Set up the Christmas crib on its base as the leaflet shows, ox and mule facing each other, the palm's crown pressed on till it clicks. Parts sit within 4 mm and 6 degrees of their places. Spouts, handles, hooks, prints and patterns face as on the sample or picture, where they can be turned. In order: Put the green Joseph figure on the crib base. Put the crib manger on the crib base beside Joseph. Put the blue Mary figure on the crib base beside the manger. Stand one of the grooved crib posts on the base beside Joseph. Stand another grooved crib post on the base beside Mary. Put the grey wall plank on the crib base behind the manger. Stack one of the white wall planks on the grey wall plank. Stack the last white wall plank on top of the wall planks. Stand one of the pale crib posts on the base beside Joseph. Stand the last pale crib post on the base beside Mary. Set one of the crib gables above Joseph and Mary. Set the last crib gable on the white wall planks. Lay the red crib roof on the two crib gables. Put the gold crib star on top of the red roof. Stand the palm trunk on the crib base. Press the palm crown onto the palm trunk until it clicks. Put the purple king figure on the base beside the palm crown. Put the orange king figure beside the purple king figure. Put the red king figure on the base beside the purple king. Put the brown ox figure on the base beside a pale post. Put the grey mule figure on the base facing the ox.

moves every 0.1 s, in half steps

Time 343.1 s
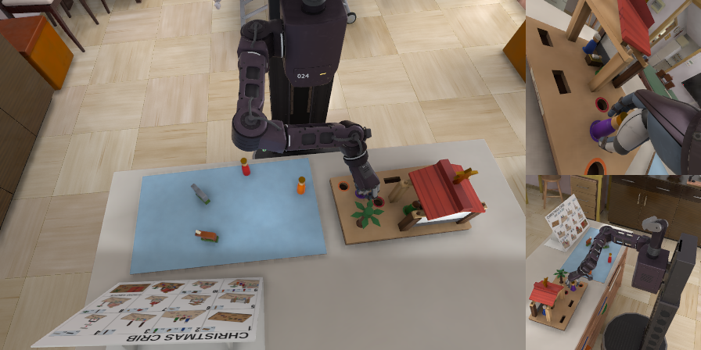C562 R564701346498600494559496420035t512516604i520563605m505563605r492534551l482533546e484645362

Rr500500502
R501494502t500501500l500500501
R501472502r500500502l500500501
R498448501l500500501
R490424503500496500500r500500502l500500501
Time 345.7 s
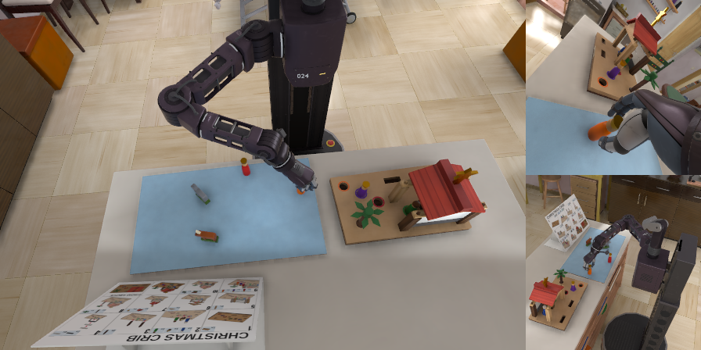C562 R518698351499600500593501463034t512516604i520563605m505563605r492534556l482533550e436643382

R501516502
hold
hold
hold
Rt500505500i500495500m500495500
hold
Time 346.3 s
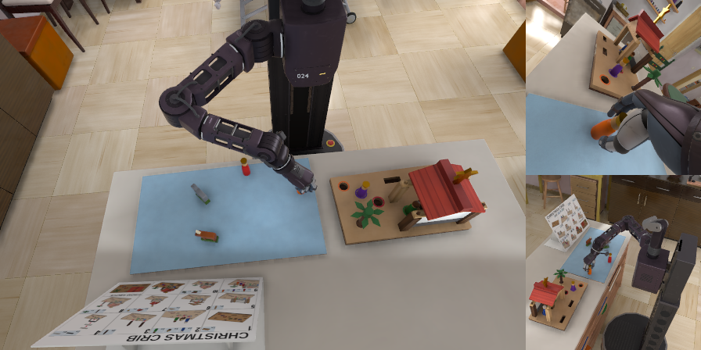C562 R518701351499600500593501463030t512518604i520560605m505561605r492534556l482533550e436644382

Rt500505500i500495500m500495500
Rt500504500i500495500m500495500
Rt500504500i500495500m500495500
Rt500504500i500495500m500495500
Rt500499500i500499500m500495500
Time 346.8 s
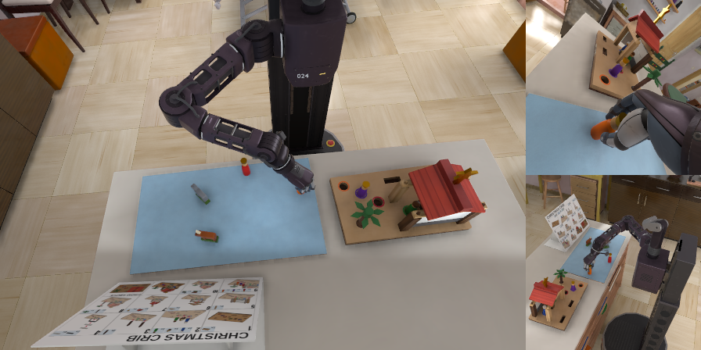C562 R518701351499600500593501463019t512523605i520555606m505554606r492534556l482533550e436644382

Rt501504499i499498499m500498499
Rt501512496i499494498m500495497r500500498l500500499
Rt502517495i499493498m500495497l501500498
R503488500r500500497
R503464500t501514496i499492498m500494498l501500498
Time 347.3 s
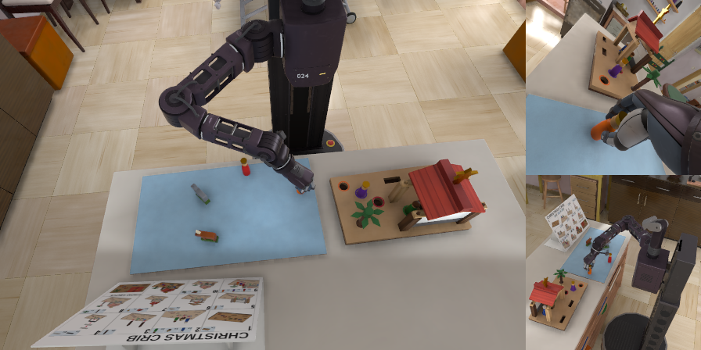C562 R518700351499600500593501463017t513525604i520554605m505554605r492534553l483533548e436644382

R520448502499492498500t501514496m500493497r500500498l500500498
R548448502499480498500r500500498l500500498e529472472
R574460502500470500500t501515495r500500498l500500498
R585472503500464500500r500500498
R586482505500464500500t502516495i498491497m500492497r500500498l500501498
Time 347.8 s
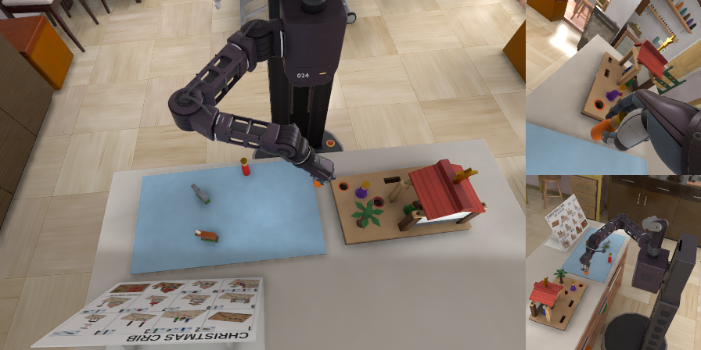C562 R533689351500600500599500485016t512525604i520554605m505554605r492534550l482533545e446638375

R586488505500464500500r500500498
R583496505500466500500t502517495i498490497r500501498
R575506504499468498500t502519494m500490496l500501499e572508468
R558518505499476498500t502519493i499489496r500501499
R532530502499486498500l500501499
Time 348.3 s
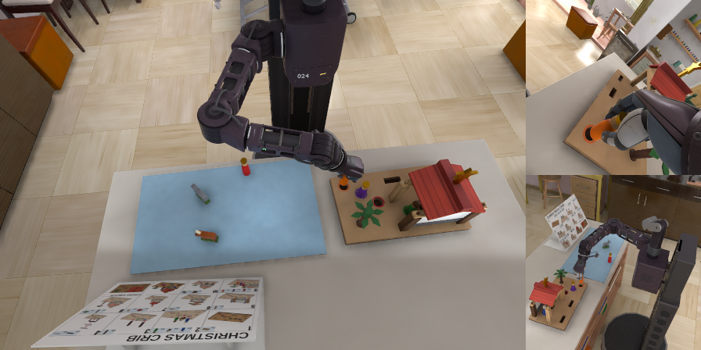C562 R551691352500600500599500511016t512525604i520553605m506554605r492535548l482535543e464640366

R513530503r500501499
R504516502
hold
hold
R501500502
R500504500
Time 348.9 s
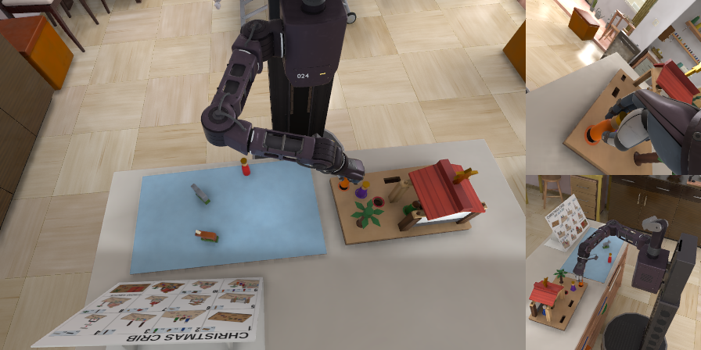C562 R552694352501600500599499512016t512525604i521553605m506554605r492535547l482535543e466643365

R500506500502500499500
R501508502500500497500t504519494r499501499
R501508502
R501510502
R501512502
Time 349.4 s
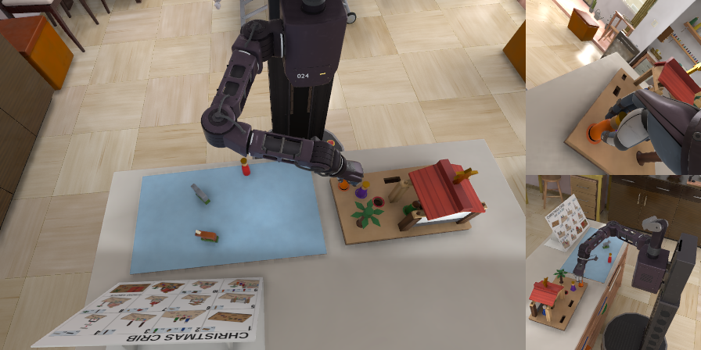C562 R552696352502600500599498512016t513525604i521553605m506553605r491536547l482535543e465645366

R501512502
R501510502
R503510500
R504510502
R503508503
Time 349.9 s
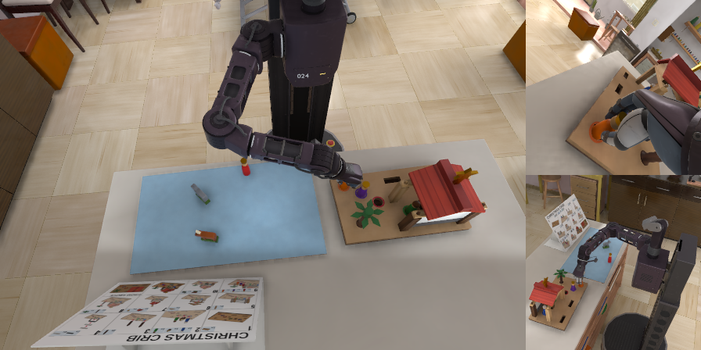C562 R552700352502600500599498512016t513525604i521553605m506553605r491536547l482535543e466647366

R501508502
R501508502
R501506502
R501504502
hold
hold
R501500502
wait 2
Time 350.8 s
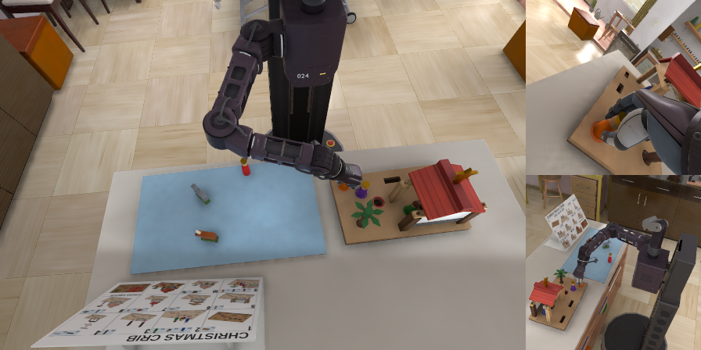C562 R552701352502600500599498512016t513524604i521553605m506553605r491536547l482535543e466648366

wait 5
Rt502514496i498493498m499493497
Rt501504499i499498499m500498499
Rt500499500i500501500m500501500
Rt500497500i501503500m500504500
Rt500495500i500505500m500506500
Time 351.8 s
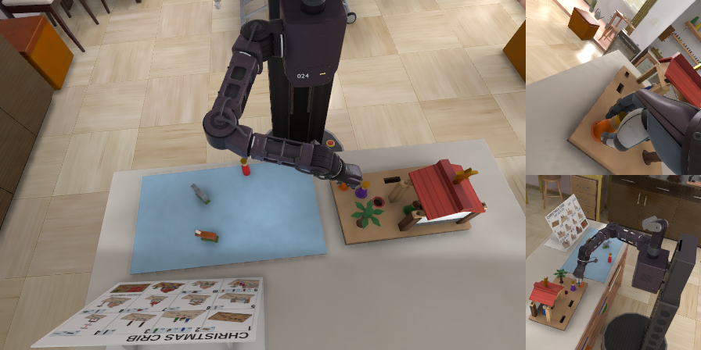C562 R552701352502600500599498512021t513522604i521556605m506556605r491536547l482535543e466648366

Rt500492500i500509500m500510500r500500501l500499501
Rt500494500i499506500m500506500r500498505l500498504
Rt500497500r500499504l500499503
Rr500498506l501499505
hold
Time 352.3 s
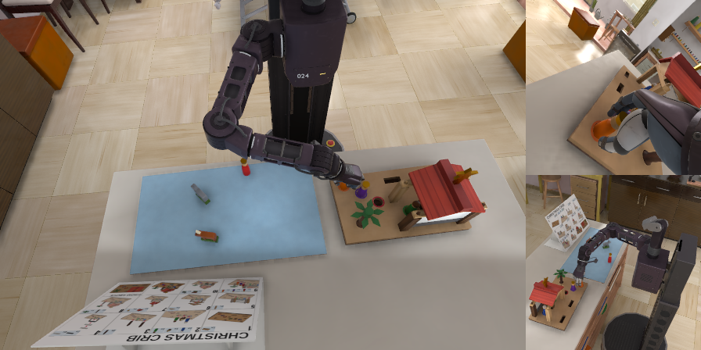C562 R552701352502600500599498512034t513516604i520562605m506563605r491534552l482533547e466648366

R501492502r500499504l501499503
R501474502
R500450503l500500501
R491426505
R475414507500502500500
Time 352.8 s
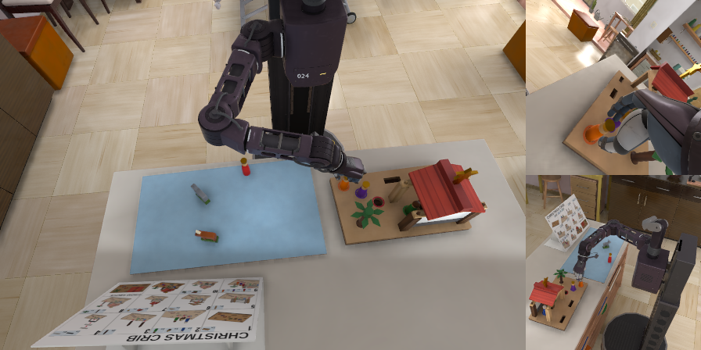C562 R550689352502600500599498512034t513516604i520562605m506563605r491534555l482533550e464643366

R443430515500506500500
R415456522501508502500
R398478526501510502500
R393492527501508502500e404488562
R395498528501508502500
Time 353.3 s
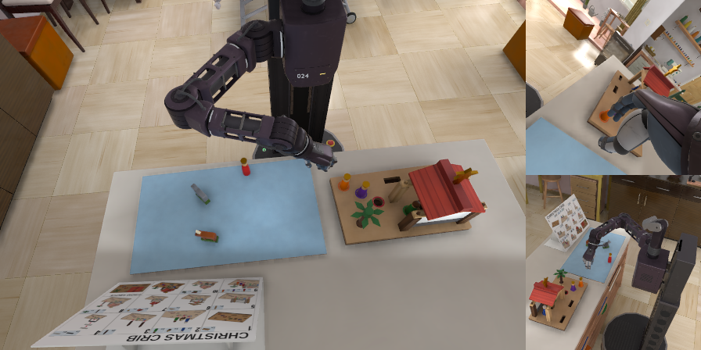C562 R527681358502600500600498505034t513516604i520562605m506563605r491534555l482533550e444637376

R396500527501510502500
R395500526501510502500
R393500527501510502500
R393500527501508502500
R393502527501508502500
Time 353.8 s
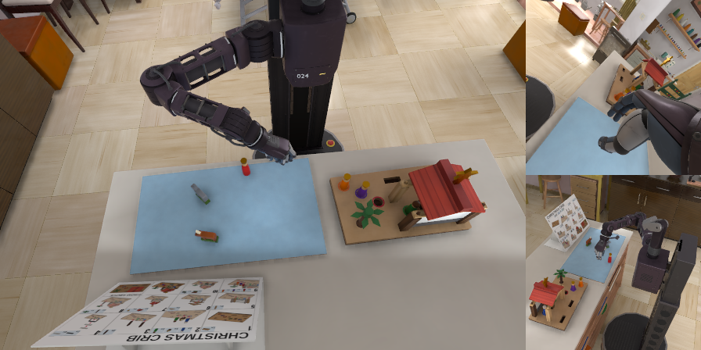C562 R502681363502600500600498497034t513516604i520562605m506563605r491534555l482533550e423639398

R395504526500508503500
R396508524501510504500
R405516522501508502500
R421524520501508502500
R453536512
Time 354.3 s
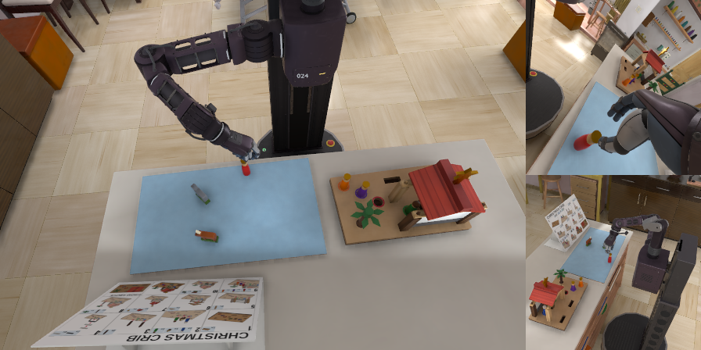C562 R475685369501600500599499488034t513516604i520562605m506563605r491534555l482533550e413640421

R483538504
R497526500
hold
hold
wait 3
R503500497
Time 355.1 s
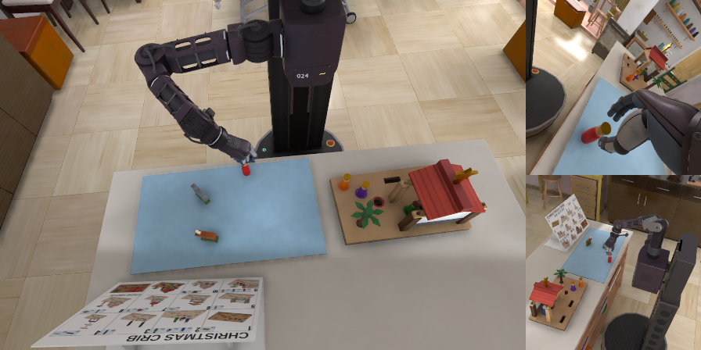C562 R473689369500600500599500488034t513516604i520562605m506563605r491534555l482533550e412640423

hold
hold
hold
R501516502
R501534502
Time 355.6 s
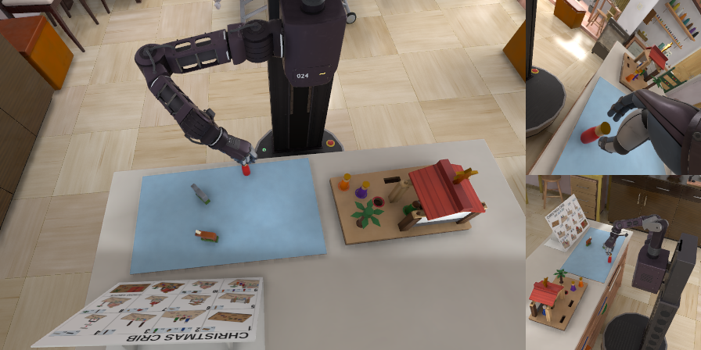C562 R473690369500600500599500488034t513516604i520562605m506563605r491534555l482533550e413641423

R503544500
R503544500
R501536502
R501526502
R503516500
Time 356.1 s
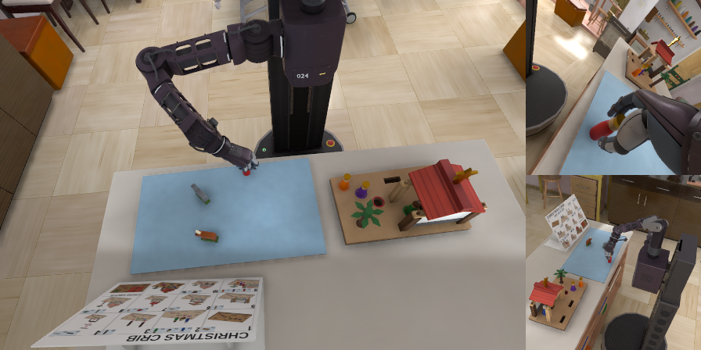C562 R473701369500600500599500488034t513516604i520562605m506563605r491534555l482533550e413642421

hold
hold
hold
Rt500505500i500495500m500495500
hold
Rt500505500i500495500m500495500
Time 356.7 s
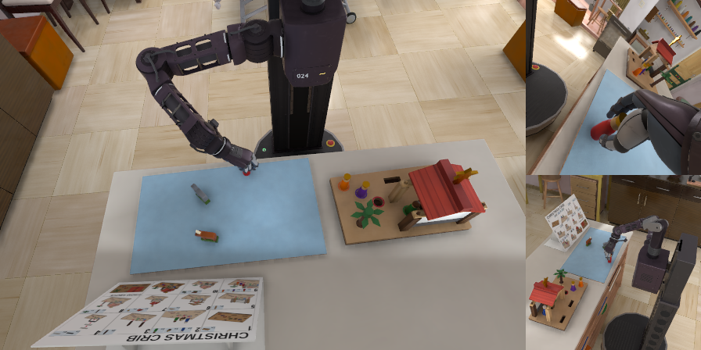C562 R474701369500600500599500488026t513520604i520558605m506559605r491534555l482533550e413643421

Rt500504500i500495500m500495500
Rt500504500i500495500m500495500
Rt500504500i500495500m500495500
Rt500499500i500495500m500495500
Rt500504499i499498499m500498499
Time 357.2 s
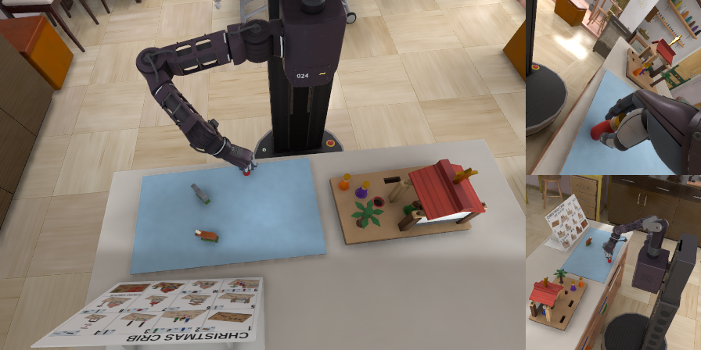C562 R474701369500600500599500488019t513521605i521553606m506553606r491534555l482533550e413642421

Rt501513496i499495498m499495497r500500498l500500499
Rt502522493i498493497m499493496l501500498
R501486502t502522493i498491497m499492496r500500497
R501460502i498490497m500491496l501501498
R503432500m500490496r500500498l501500498
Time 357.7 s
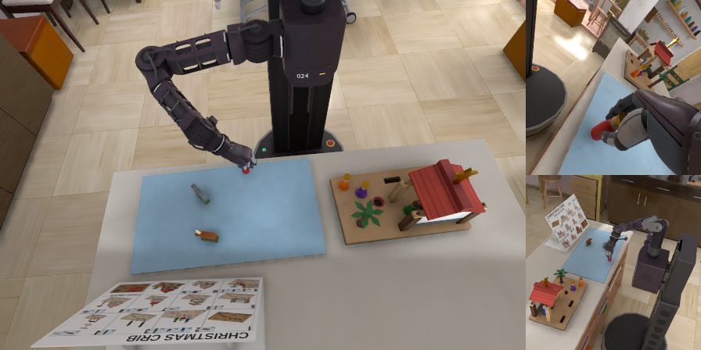C562 R473696369500600500599500488016t513525604i520553605m505553605r491534552l482533547e413642422

R503408500t502519493r500500498l500500498
R506394498500502500500r500500498l500500498
R513390494500504500500
R531398491500508500500r500500498l500501498
R553408483500512500500
